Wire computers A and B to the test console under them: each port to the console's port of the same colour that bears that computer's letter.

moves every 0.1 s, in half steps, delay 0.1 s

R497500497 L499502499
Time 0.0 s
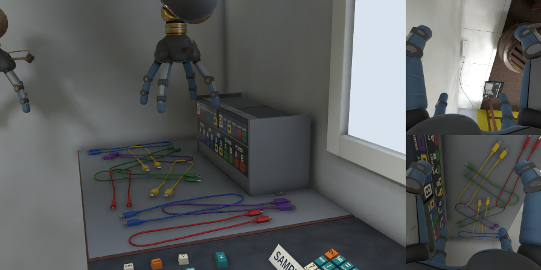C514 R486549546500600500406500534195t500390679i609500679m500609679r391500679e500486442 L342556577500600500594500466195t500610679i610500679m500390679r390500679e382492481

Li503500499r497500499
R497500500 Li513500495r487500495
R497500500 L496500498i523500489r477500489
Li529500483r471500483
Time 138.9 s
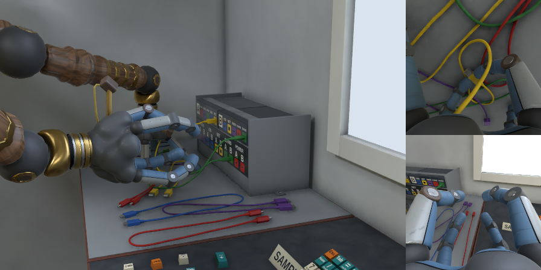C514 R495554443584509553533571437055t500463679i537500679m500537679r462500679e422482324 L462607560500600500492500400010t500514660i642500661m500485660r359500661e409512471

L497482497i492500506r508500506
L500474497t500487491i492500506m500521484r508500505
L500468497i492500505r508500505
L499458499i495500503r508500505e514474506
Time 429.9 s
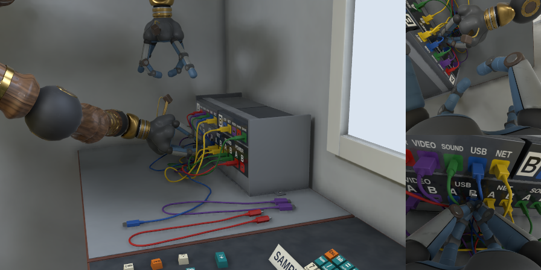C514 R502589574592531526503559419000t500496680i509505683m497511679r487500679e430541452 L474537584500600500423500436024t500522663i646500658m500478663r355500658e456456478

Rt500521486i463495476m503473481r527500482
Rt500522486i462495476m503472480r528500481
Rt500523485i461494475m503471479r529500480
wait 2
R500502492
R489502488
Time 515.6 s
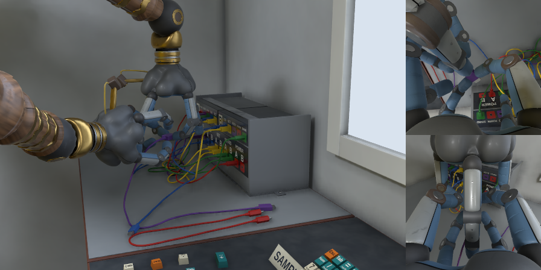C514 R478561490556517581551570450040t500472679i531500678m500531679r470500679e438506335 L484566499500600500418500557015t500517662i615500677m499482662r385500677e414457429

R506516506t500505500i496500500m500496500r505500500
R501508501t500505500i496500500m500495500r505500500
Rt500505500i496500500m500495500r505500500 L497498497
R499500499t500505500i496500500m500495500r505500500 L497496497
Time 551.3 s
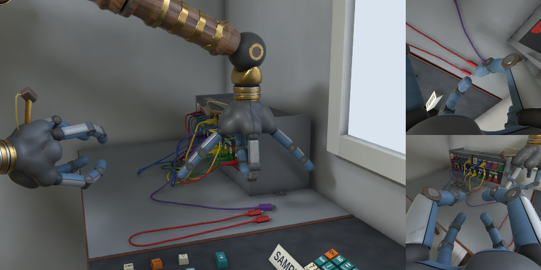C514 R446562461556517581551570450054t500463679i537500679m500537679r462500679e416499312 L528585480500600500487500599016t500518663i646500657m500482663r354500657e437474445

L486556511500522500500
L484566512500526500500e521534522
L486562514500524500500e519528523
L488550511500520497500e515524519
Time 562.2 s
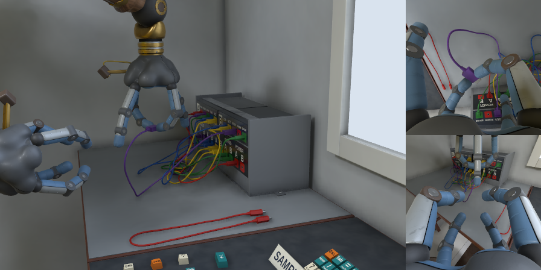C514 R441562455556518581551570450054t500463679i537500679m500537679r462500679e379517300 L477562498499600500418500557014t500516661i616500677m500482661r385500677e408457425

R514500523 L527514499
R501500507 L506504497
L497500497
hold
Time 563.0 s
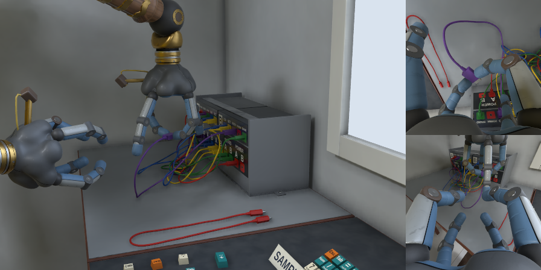C514 R446562462556518581551570449054t500463679i537500679m500537679r462500679e391518304 L484566499500600500418500557014t500516661i616500677m500482661r385500677e413461428

hold
R499502496
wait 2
R511494495e529496511 Lt500488491m500520485
R524486493e539486512 Lt500490493i499500500m500517488
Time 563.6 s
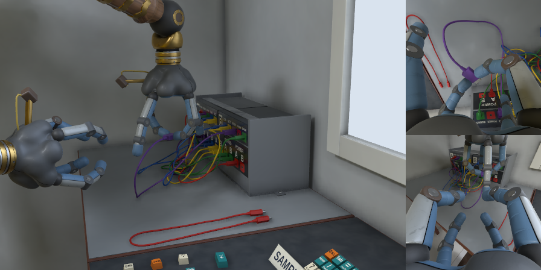C514 R446562462556518581551570449054t500463679i537500679m500537679r462500679e391518304 L485566499500600500418500557014t500516661i616500677m500482661r385500677e414461428

R541480491e556470513 Lt500492494m500515490
R555474497 Lt500493495m500513491
R566478525 Lt500494495m500512492
R568488559e627494569 Lt500494496m500511493
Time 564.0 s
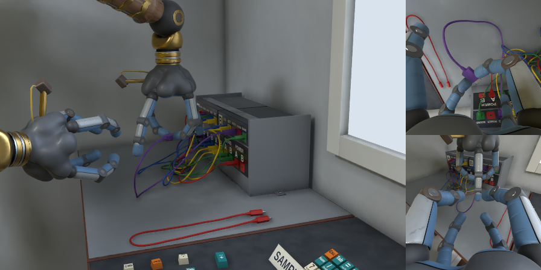C514 R455557461556518581551570449054t500463679i537500679m500537679r462500679e395514304 L485566499500600500418500557014t500516661i615500677m500482661r385500677e414461428

R573496594e620544593 Lt500495496m500510493
R574502609t500503500i496500500m500497500r503500500e598580608 Li501500500m500509494
R557508589t500505500i494500500m500495500r505500500e580564595 L497500497
R536512557t500505500r505500500 Lt500495497
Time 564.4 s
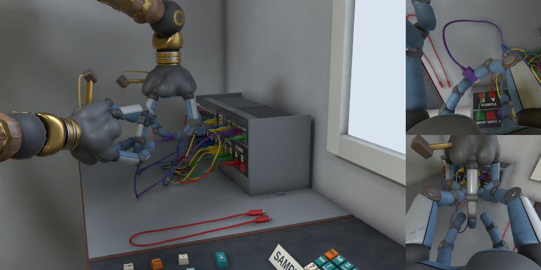C514 R472556479556518581551570450053t500464679i537500679m500536679r463500679e415521319 L485566500500600500418500557015t500517661i615500677m500482661r385500677e414461428

R519522532t500505500i494500500m500495500r506500500 Lm500508495
R514532520t500505500i494500500m500495500r506500500
R508532514t500505500i494500500m500495500r506500500
R505528511t500505500i494500500m500495500r506500500
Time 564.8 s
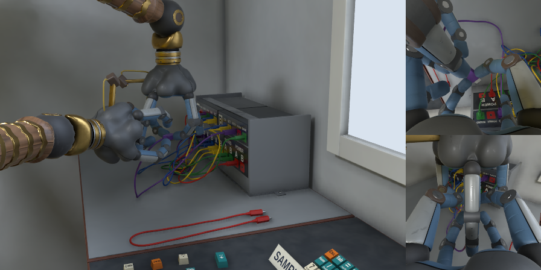C514 R478560489556517581551570450040t500470679i529500679m500530679r470500679e421528329 L485566499500600500418500557015t500517662i616500677m500482661r385500677e413461427

R506520506t500505500i494500500m500495500r506500500
R503512506t500505500i494500500m500495500r506500500
R501504501t500505500i493500500m500494500r506500500
R499500499t500505500i493500499m500494500r506500499 L497498497
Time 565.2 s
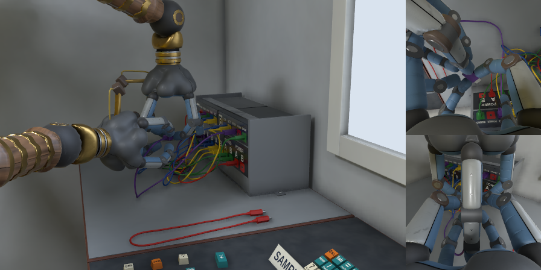C514 R480564491556517581551570450028t500477679i522500680m500525679r477500679e421532331 L485566499500600500418500557015t500517662i616500677m500482661r385500677e413461427

Rt500505500i493500499m500494500r506500499
R499498499t500505500i493500500m500494500r506500500 L499496499
Rt500506500i494500500m500494500r505500500
R500500500t500506500i500500499m500494499r505500500 L500498497
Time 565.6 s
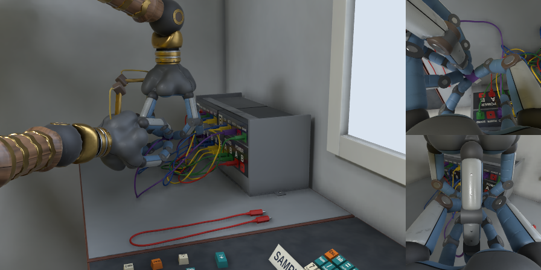C514 R480563492556517581551570450015t500483679i515500680m500518679r483500679e422531332 L485565500500600500418500557015t500517662i616500677m500482661r385500677e413461427

R500500500t500506499m500493499r501500499 L499498496
R501498501t500506499m500494499 Lt500496497m501506496
R501498501t500506499m500499499 L497496497t500499499m500502499
R501500501t500506500 Lt500501500m501500500
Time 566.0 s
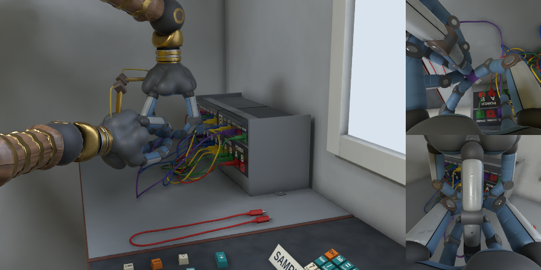C514 R480563492556517581551570450004t500489679i515500679m500513680r485500679e423531332 L485565500500600500418500557015t500517662i616500677m499482662r385500677e413461427

R501500501t500503498i497500498m501494497r504500498 L497498497t500501500m501499500
Rt500506495i490499495m500486494r511500495 L497498497t500502500m501498500
R497498497t500510493i485499492m500481491r516500492 L497498497t500503500m500497500
R497498497t500509495i489499495m500486493r512500494 L499496499t500504500m500496500
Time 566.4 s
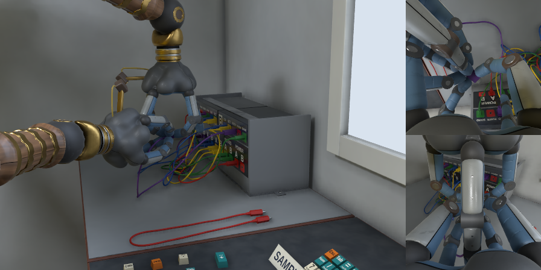C514 R481563493556517581551570450001t500491679i514501678m500512679r486500678e424531333 L485564499500600500418500557018t500518662i616500677m500481662r385500677e413460427

L503486503i510500495r490500495e526488519
L507476510t500502501i517500491r483500491e529482522
L510466516t500502501i517500490m500499501r483500490e532480525
L512456519i515500490m500499501r484500489
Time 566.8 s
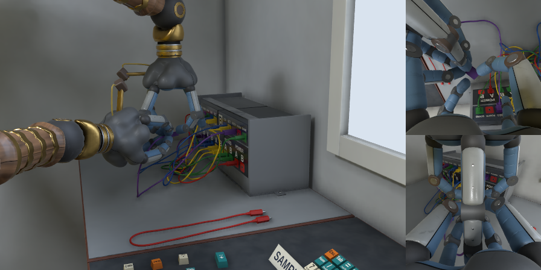C514 R480562493556517581551570450001t500491679i512500678m500511680r487499678e424530333 L486561501500600500418500557025t500522662i625500673m500477662r376500673e414458428

L516440523i512500491r486500490
L518430527i511500491r490500492
L519426529r493500495e539464538
L518434527i504500496e537462539
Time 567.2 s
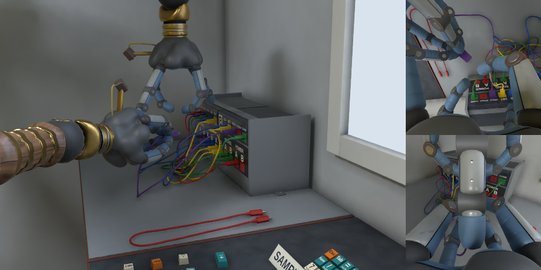C514 R480562493556517581551570450001t500491679i512500678m500511680r487499679e424530333 L489549506500600500418500557028t500524663i641500662m500477663r358500661e417452432

L514450520i502500498
L510466513
R499500496 L506482506
L500496500
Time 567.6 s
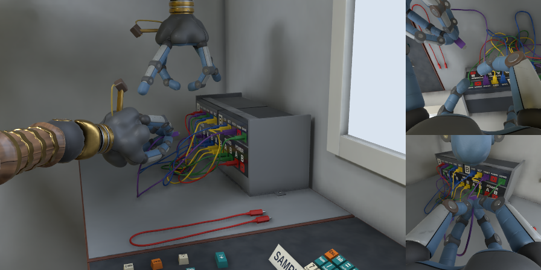C514 R480562493556517581551570450001t500491679i512500678m500511680r487499678e424530333 L493537511500600500418500557028t500524663i645500658m500477663r354500658e420446436

hold
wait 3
R497502497 L497500497
R496502498 L496500496
hold
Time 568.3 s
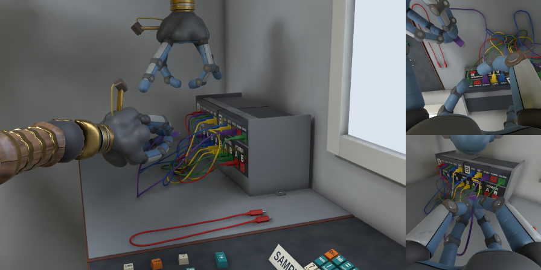C514 R480562493556517581551570449001t500491679i512500678m500511680r487499679e424530333 L493537512500600500418500557028t500524663i645500658m500477663r354500658e420446436

L497500497
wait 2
B499501504
B495502516
B491504533
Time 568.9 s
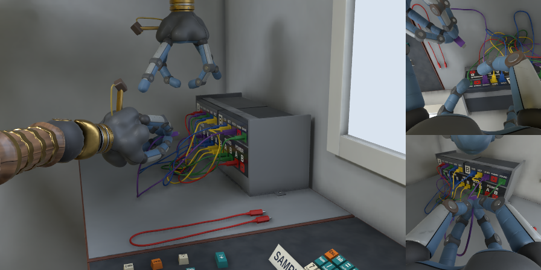C514 R480562493556517581551570450001t500491679i512500678m500511680r487499679e424530333 L493536512500600500418500557028t500524663i645500658m500477663r354500658e420446436

B487505549
B483507560
B481507565
B482507565
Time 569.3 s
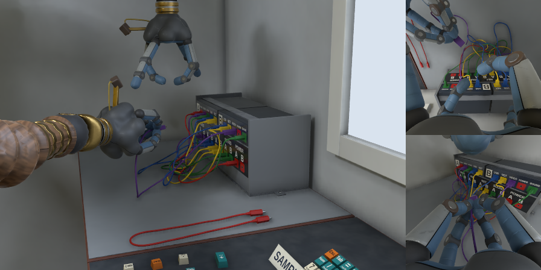C514 R469562515544517588558570457001t500491679i512500678m500511680r487499678e436530349 L479537536499600500411499545028t500524663i645500658m500477663r354500658e417446450

B484506559
B487505549
B491504534
B496502518
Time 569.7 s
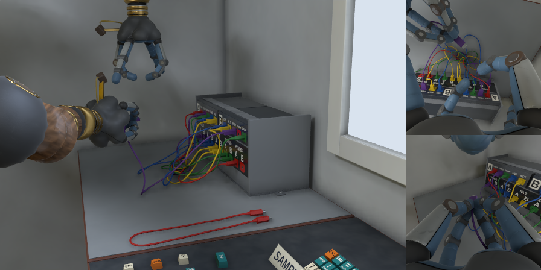C514 R450562541528517594564570468001t500491679i512500678m500511680r487499678e447530371 L456536563500600500404500529028t500524663i645500658m500477663r354500658e411446468

hold
hold
hold
hold
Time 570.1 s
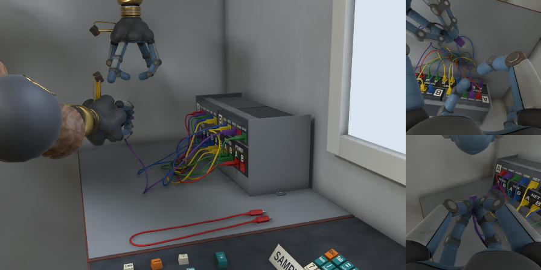C514 R447562545525517595565570470001t500491679i512500678m500511680r487499678e449530375 L453537567500600500403500526028t500524663i645500658m500477663r354500658e410446471

hold
hold
hold
hold
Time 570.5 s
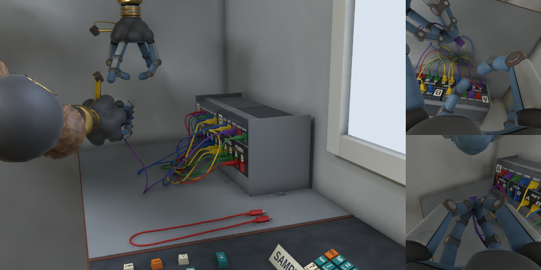C514 R447562546525517595565570470001t500491679i512500678m500511680r487499678e449530376 L452536568500600500403500525028t500524663i645500658m500477663r354500658e410446471

L504488490
R499502499500502500500 L509472483
R498504510503510503500 L518454469500506500500
R501510524507520504500 L526444458500514500500t500497500m500503500e497488503
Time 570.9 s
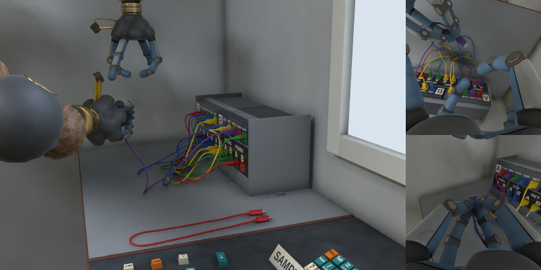C514 R447562546526517595565570470001t500491679i512500678m500511680r487499678e449530376 L454534566500600500403500525028t500524663i645500658m500477663r354500658e409445470

R505516543511534509500e491570597 L536448448500532500500t500498499i499500501m500503499e494490500
R509520555514544512500e491570633 L539462446500548500500t500498500i501500500m500502500e500504497
R509522561515548510500t500510494i488500493m499484491r513501493e480576650 L536480451500552500500t500498499i500500501m500502499e507520499
R506522561515550510500t500512493i487500492m499483490r514501492e452592649 L531496460500550500500t500496498i495500504m500506497r504500504
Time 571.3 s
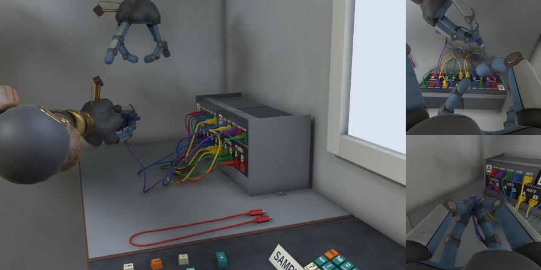C514 R449565554545513588552576462001t500491679i512500678m501511680r487499678e446543391 L461523556500600500412500547023t500522663i646500658m500479662r354500658e404443465

R506520555514546512500i486500492m500482490r515501491e430594641 L525500462500546500500t500499500i500499500m500500501r500500499
R505518548513542510500 L521498466499542499500t500501501i502500498m500499501r499500499
R503516544511538509500 L518500469499538499500
R505516543511536509500 L519502471500536500500
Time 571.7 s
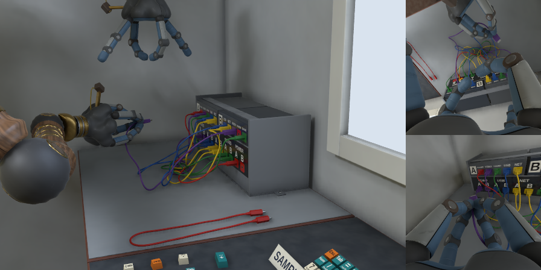C514 R452569567571510570532584455000t500491679i512500678m501510680r487499678e434561416 L467522548500600500434500575019t500520662i645500658m500481662r356500659e403444463

R512518541510534507500 L519502471500536500500
R516520540510532507500e440520616 L518502472500534500500
R519520540510532507500e448506616 L518500472500534497500
R530526537508526506500 L516500473500534497500
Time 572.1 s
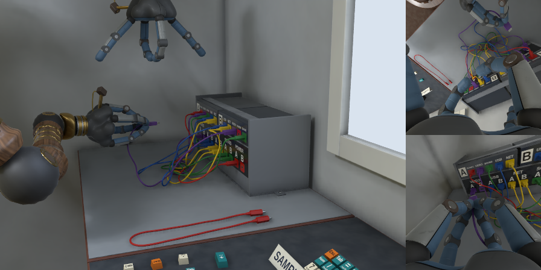C514 R456573576586511550515588456000t500491679i512500678m501510680r487499678e421568437 L471522543500600500457500590021t500521663i646500657m500480663r354500657e402444462

R549528536506518503500 L515500475500530500500
R566532531 L512502480500520500500
R573532524503502500500 L506502489500510500500
R568532518
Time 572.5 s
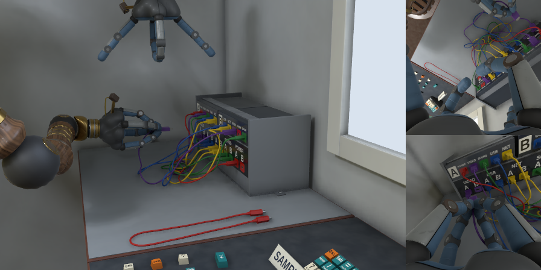C514 R466579584592512538506590457000t500491679i512500678m501510680r487499678e418566452 L475522538500600500477500597021t500521663i646500657m500480663r354500657e401443461

R556534515
R545532512
R535528508
R520516503
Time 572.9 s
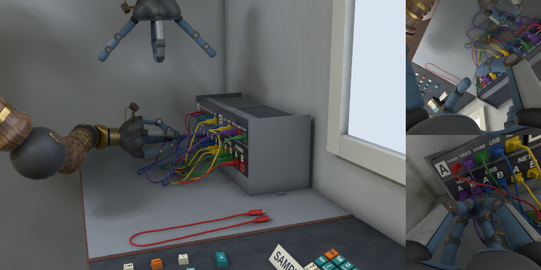C514 R479587588592511538506591458000t500491679i512500678m501510680r487499678e420562456 L475522538500600500479500598021t500521663i646500657m500480663r354500657e401443461

R507506499
Rt500510494i489500494m499485491r513501493
Rt500509495i491500495m499487493r511501494
hold
